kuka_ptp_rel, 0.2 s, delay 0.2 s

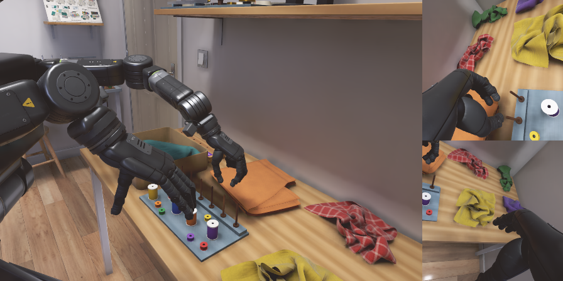R joints 115 81 -98 126 74 -74 48, 422 -329 269, 0 0 -100, 100 0 0, 96, tips 15 -12 123, 21 106 124, 4 106 125, -13 107 122, -28 104 102. L joints 96 8 -103 69 70 -53 50, 609 -52 150, -1 0 -100, -93 38 1, 20, tips 15 -29 124, 24 -64 125, 6 -65 125, -10 -40 66, -21 -39 59. Torso joints 269. Base. Camera 456 -741 559, 14 91 -38, 99 -14 3

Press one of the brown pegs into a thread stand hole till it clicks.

R: PTP_REL {A1 0.03, A2 -0.04, A3 0.02, A4 0.03, A5 0.00, A6 -0.05, A7 0.05}
L: PTP_REL {A1 -1.60, A2 -2.20, A3 0.28, A4 -3.78, A5 0.23, A6 0.94, A7 -2.03}
L: GRIP(23.4)
